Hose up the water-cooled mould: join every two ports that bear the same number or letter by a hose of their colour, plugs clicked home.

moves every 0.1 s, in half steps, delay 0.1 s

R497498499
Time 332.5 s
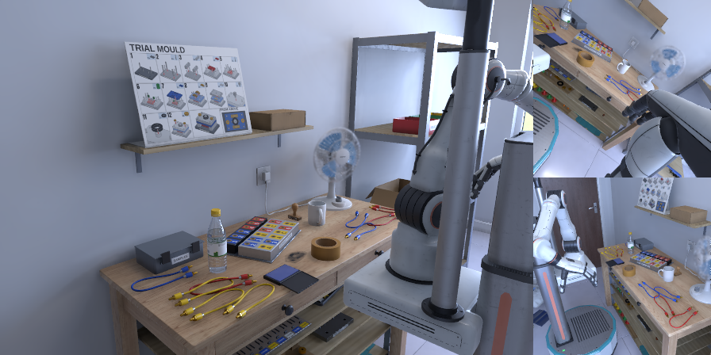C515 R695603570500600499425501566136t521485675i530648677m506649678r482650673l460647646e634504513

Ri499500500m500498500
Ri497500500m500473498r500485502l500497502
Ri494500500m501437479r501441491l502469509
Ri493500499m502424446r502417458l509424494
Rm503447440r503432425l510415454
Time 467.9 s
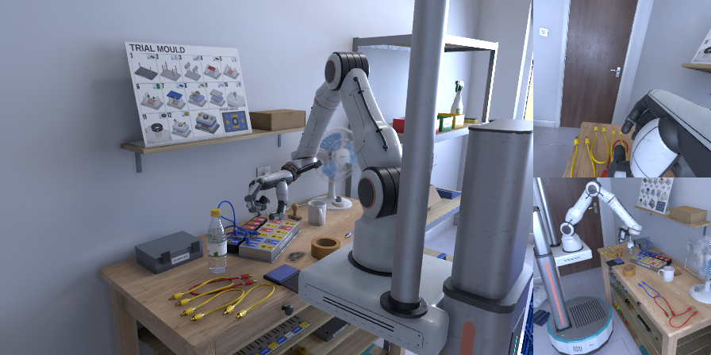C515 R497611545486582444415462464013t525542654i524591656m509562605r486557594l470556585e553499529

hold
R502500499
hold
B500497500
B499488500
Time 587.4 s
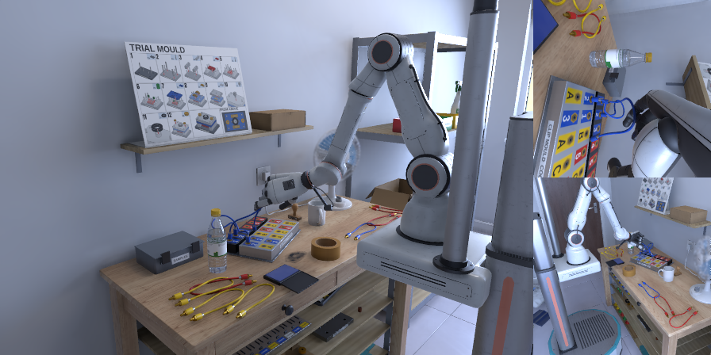C515 R502622604469564571407495464044t521525669i520617672m508562605r486558591l469556584e586486543

R491502505r500499502
R493504504
R496502502m501500501
hold
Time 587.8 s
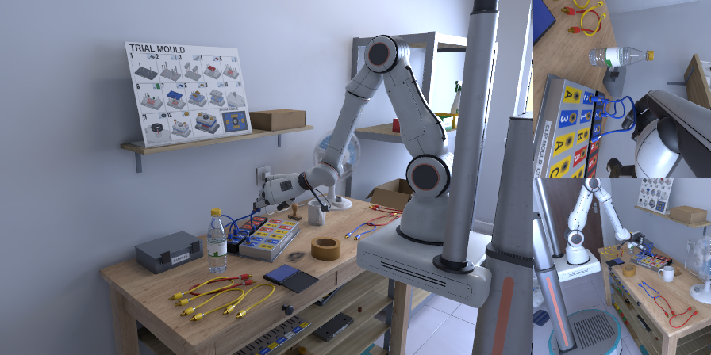C515 R500623605469564571407495464040t521524669i521610671m508562605r486557593l469556585e584487544

hold
hold
hold
R501496502500490500500t501497505i500505507
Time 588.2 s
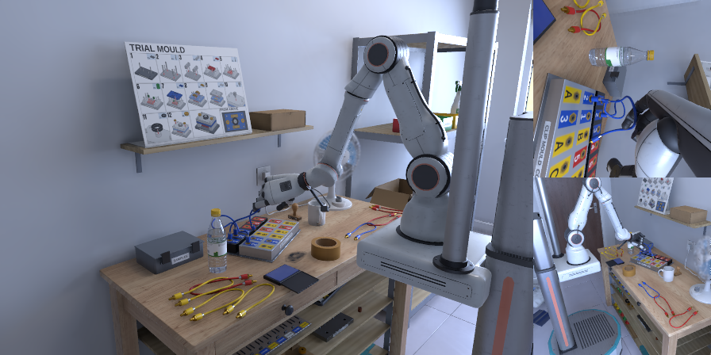C515 R500623605469563571407495464040t521524669i521610671m509562606r486557593l469556585e584487544

R501492502500480500500t501490507i500511507
R502490504500476500500t500489506m499500500
R500492504500476500500t500492502i500505501
R500492504500474500500t504497501
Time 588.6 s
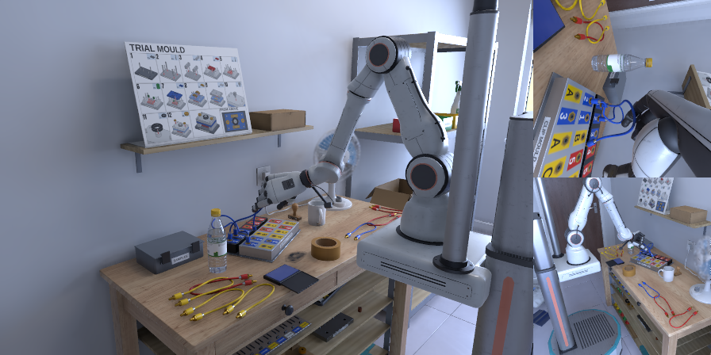C515 R499622605458563565414495449057t521513676i521620678m508562606r486557593l469556585e586488547

R500490504500472500500t503499500
R497490504498470501500t499500500
R496490502498470501500
R495490503500470500500
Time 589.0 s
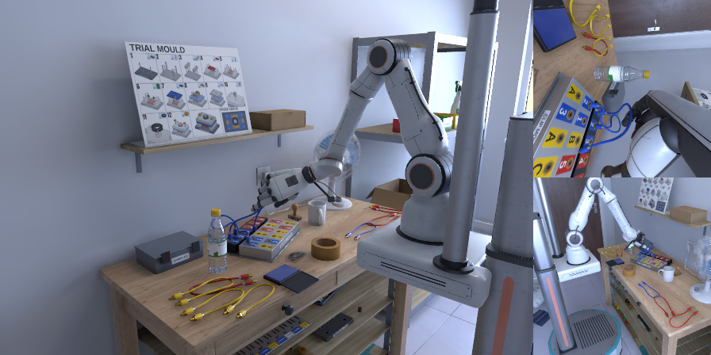C515 R498620605446563555426495433058t523512676i521621678m508562606r486557593l469556585e588489551

R495488503500468500500
R495488503500468500500
R495490503500470500500
R496494500500480500500
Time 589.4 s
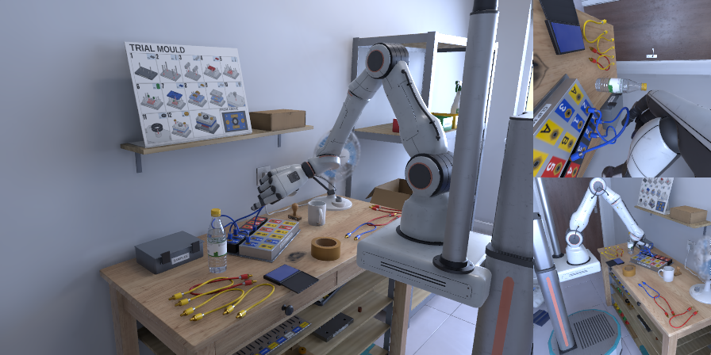C515 R496618605434563541444496417058t522512676i521621678m508562606r486557593l469556585e588491556

hold
hold
hold
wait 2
R501498497
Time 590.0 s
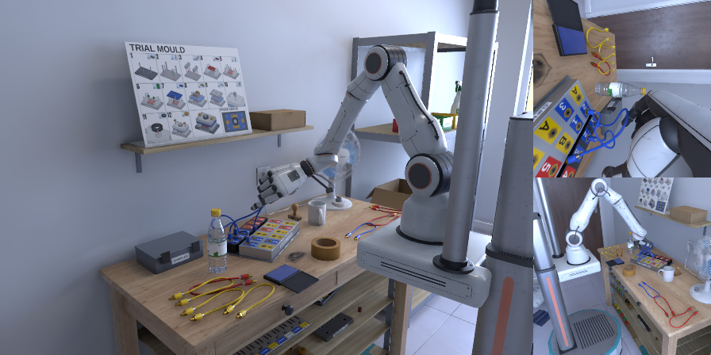C515 R495618605432563537449495414058t522512676i521621678m508562606r486557593l469556585e587493558

hold
hold
hold
R504486498t500506500i500494500
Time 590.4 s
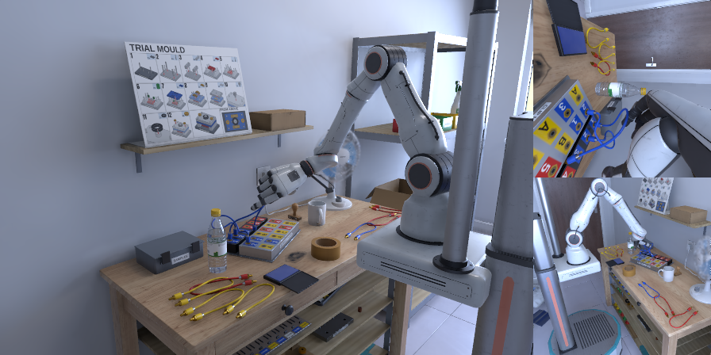C515 R495618604432563537449495414058t522512676i521621678m508562606r486557593l469556585e587492558

R504474500t500510498i500488494
R506462503t500512490i500487490
R507458505498496501500t501509497i501494501m500500499l501500499
R510456510498484501500t501519501i502483503m501500496r500500497l501500497
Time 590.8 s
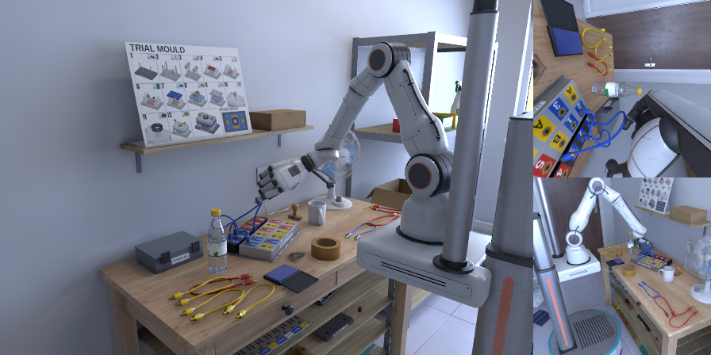C515 R496612605432563537449495414039t522524671i521607670m508562606r486557593l469556585e589490556

R513460516500474500500t499495506i500499495m501500500r500500501l501500500
R515470519500468500500t499494499m500500501r500500501
R515478519500466500500t499493492
R515484524500466500500
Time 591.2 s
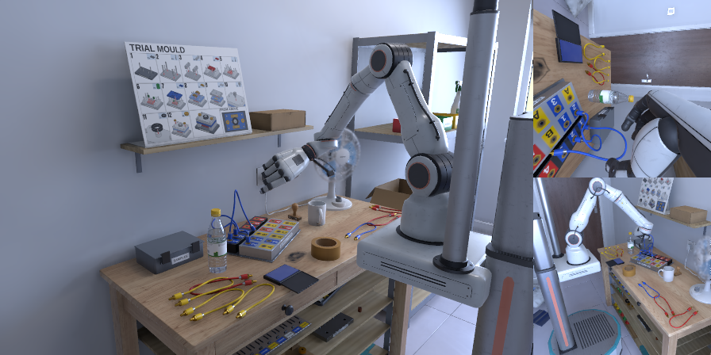C515 R499604607426563522467495406038t521525674i522605667m509562605r486557594l470556584e591491558

R517488527500468500500t500500496
R522494531500476500500t500503498i500497500
R522498531500484500500t499500498i500500501
R514498517500492500500t500500498i500501500
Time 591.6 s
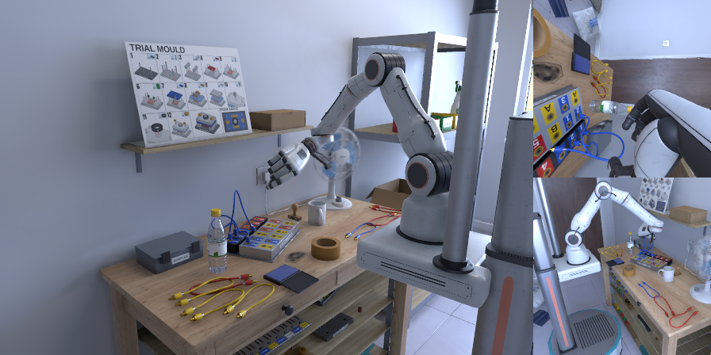C515 R503602613423563507488495401035t521527667i521605667m509562605r486557594l470556584e589497566

hold
hold
hold
hold
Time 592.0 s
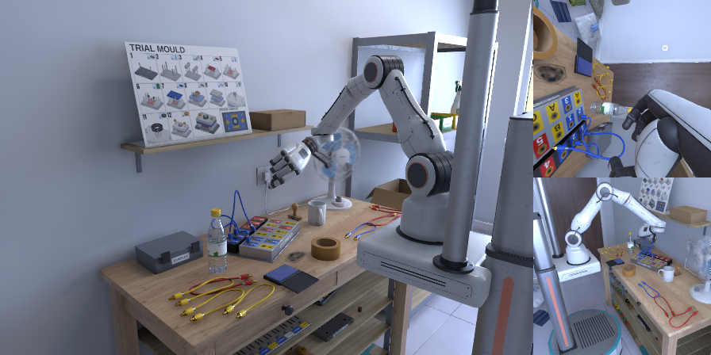C515 R504602614423564505490495401037t521526665i521607667m509562605r486557594l470556584e589499569

hold
R488530502505490493500t502505491i502494490
R475560505512482484500t503511489i503489489
R467576507514478481500t502511491i502489492
R470574507517478481500t501508497i501491498
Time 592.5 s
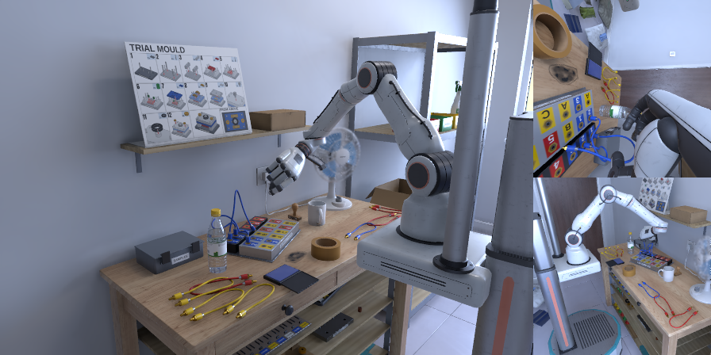C515 R500611615428569501499501400024t523535656i524598657m509562605r486557594l470556584e585503572

R470576507519478480500i500495500
R470574507520478482500t500503500i500497500
R470564507519482485500t500498501i500498500
R476552506516486487500t500500498i501493498m500500499r500500499l500500499
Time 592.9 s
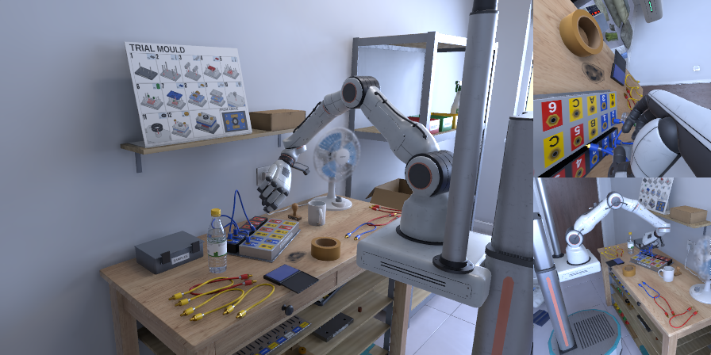C515 R494629617437578499517512402015t524541655i524592657m509562605r486557594l470556584e574514577

R482538505513488491500t501500500i500499500m500500501r499500500l500499500
R486528503511490494500t501505499i501497499m501500500
R494514501507496496500t501502501i500502501m500500501r500500501l500500501
Rt500501500
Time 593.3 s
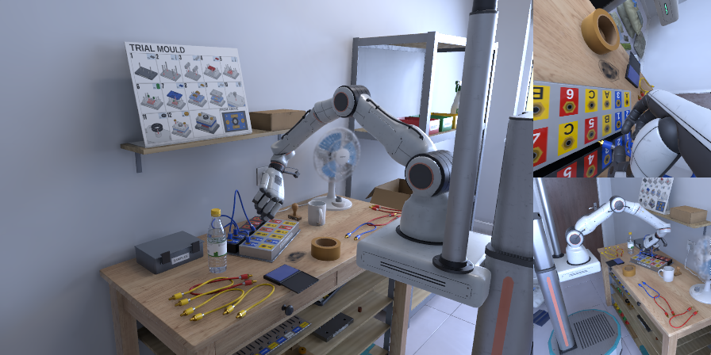C515 R490637619442582500527519406012t525542654i525589656m509562605r485557593l470555585e568521578

hold
hold
R493516499
R484534500
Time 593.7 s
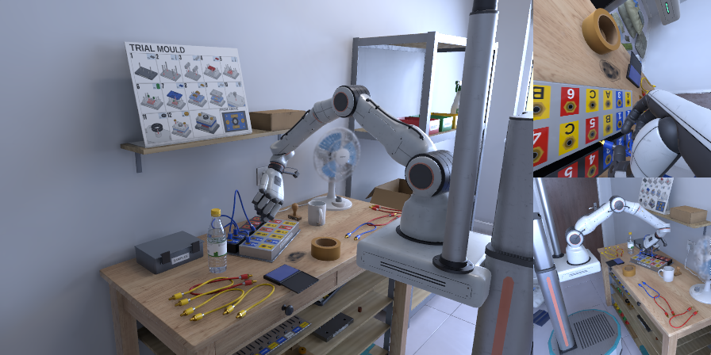C515 R490638619443582501527520406013t524542654i525591657m509562605r486557594l470556585e568521577

R478540498
R477534499
R480528497
R482520496
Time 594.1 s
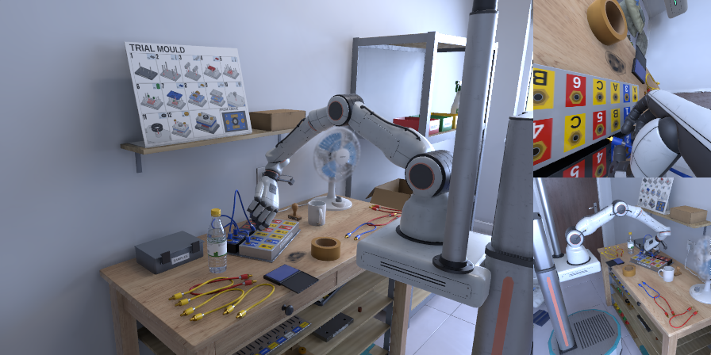C515 R485646619443582500527519406013t524542654i525591657m509562605r486557594l470556585e564528579

R486514496
R489510497
R495506498
hold
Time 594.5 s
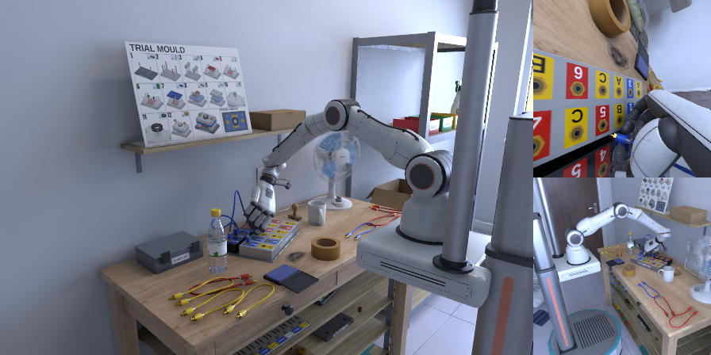C515 R482650618443582501527519406013t524542654i525591657m509562605r486557594l470556585e562532580

hold
R500500496494500506500t500502500i500498500
R497502495490502510500t500505500i500495500
Ri500495500
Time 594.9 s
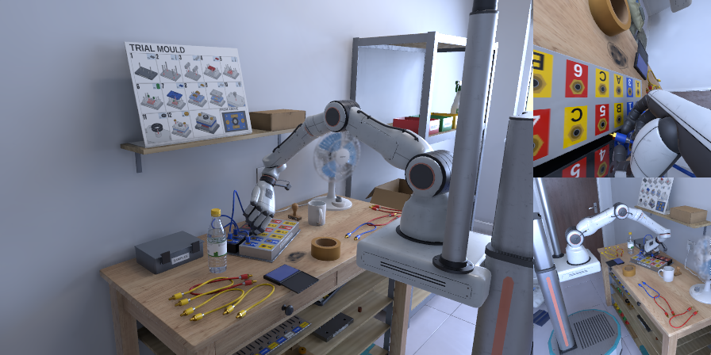C515 R481650618441581499526517405011t524543654i525590657m509562605r486557594l470556585e562533580

R501500497t500504500i500495500
Ri501495500
Rt500502500i501495500
Rt500498500i501494500
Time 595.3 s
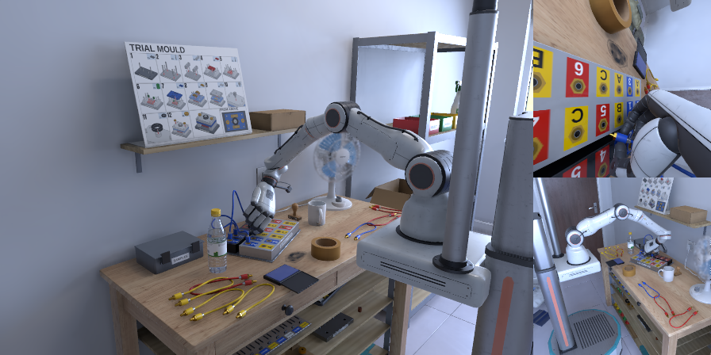C515 R481650617439579498525516405004t524547655i526583657m509561605r486557594l470556585e562534581

Ri500494500
Rt500503499i500497498r500500499l501500499
Rt501509497i501493496m500500497r500500496l501500497
Rt501513496i502490494m500500495r500500496l501500496
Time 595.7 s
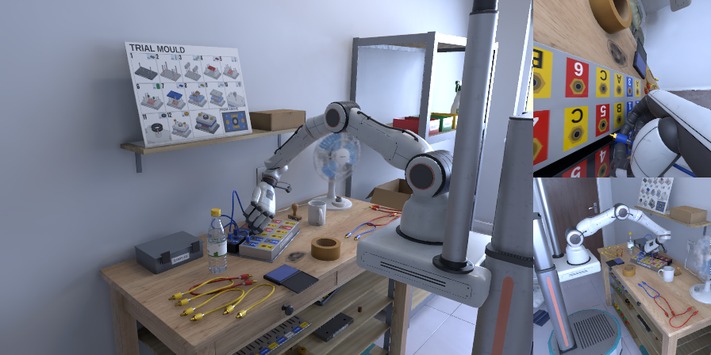C515 R481650617439579498525516405002t524547654i526580657m509561605r486557593l470556584e562534581

Rr500500496l501501496
Rt501512496i502490495m500500495r500500496l501501496
Rm500500496r500500496l501501496
R502496499t502515493i502487493m500500496r500501496l500501497
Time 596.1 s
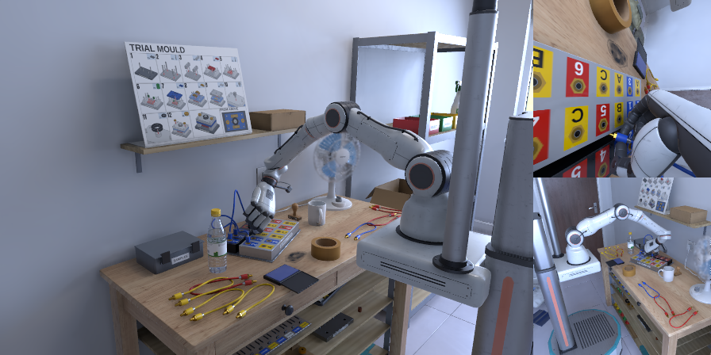C515 R481650617439580498525516405000t524549655i526579656m509562598r486557588l470557579e562534581

R502484499t503524488i504479487m500500496r500501496l500501497
R501472497t505530483i506473482m500500496r499501496l500501497
R501458493499500503500t505531482i506472481m500500496l500501497
R500450484498500505500m500501497r499501497l500501497
